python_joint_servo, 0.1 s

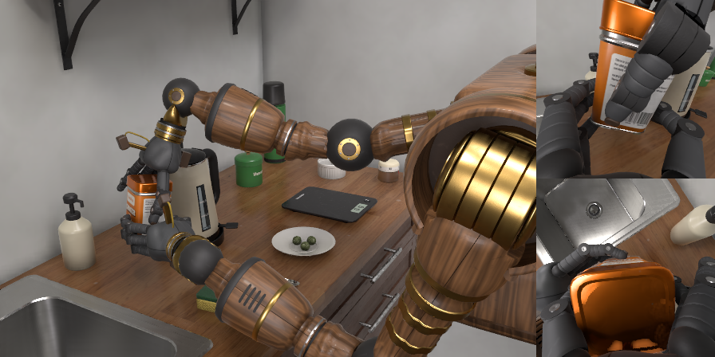R joints 69 -21 39 10 -91 49, 757 82 180, 19 38 -91, 88 -48 -1, 91, tips 0 -58 144, 23 99 133, 0 51 146, -23 97 134. L joints 17 -8 94 -140 36 -134, 744 85 144, 90 -43 -8, -43 -90 0, 69, tips 0 41 144, 23 -41 147, 0 -46 147, -23 -21 145. Torso joints 798. Camera -41 874 644, 50 -79 -35, -85 -53 -3
right.servo_j([1.203, -0.367, 0.680, 0.171, -1.585, 0.856])
right.gripper.move(0.091)
right.move_thumb(0.000, -0.058, 0.144)
right.move_index(0.023, 0.099, 0.133)
right.move_middle(0.000, 0.051, 0.146)
right.move_ring(-0.023, 0.097, 0.134)
left.servo_j([0.297, -0.142, 1.640, -2.445, 0.631, -2.342])
left.gripper.move(0.069)
left.move_thumb(0.000, 0.041, 0.144)
left.move_index(0.023, -0.041, 0.147)
left.move_middle(0.000, -0.046, 0.147)
left.move_ring(-0.023, -0.021, 0.145)
torso.move(0.798)

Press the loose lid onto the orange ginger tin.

right.servo_j([1.195, -0.370, 0.640, 0.169, -1.546, 0.849])
right.gripper.move(0.079)
right.move_thumb(0.000, -0.056, 0.145)
right.move_index(0.023, 0.095, 0.135)
right.move_middle(0.000, 0.049, 0.147)
left.servo_j([0.309, -0.153, 1.665, -2.460, 0.636, -2.332])
left.gripper.move(0.054)
left.move_thumb(0.000, 0.017, 0.140)
left.move_index(0.023, -0.018, 0.144)
left.move_middle(0.000, -0.022, 0.144)
left.move_ring(-0.023, -0.016, 0.144)
